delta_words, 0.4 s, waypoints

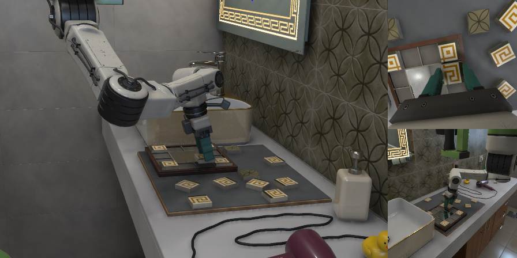R 48 486 1463, 25 97 7, 26 0 -97, 49. Base. Camera 1349, 1 27 96, 100 -3 0

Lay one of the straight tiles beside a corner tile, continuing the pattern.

R down 7 tipaway 0 close 10 B500500500
